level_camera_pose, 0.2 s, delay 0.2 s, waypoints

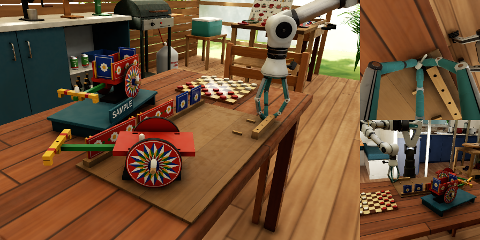R 309 391 924, 0 100 0, -4 0 -100, 12, tips 0 -13 199, 10 6 199, -11 6 199. Base. Camera 410, 1 41 91, 100 -2 0
R577598481500600500496500400012t500500500i500500500m500500500 B500500500

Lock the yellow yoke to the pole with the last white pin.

R577596481500600499496499400000t500505498i493496498m507496498
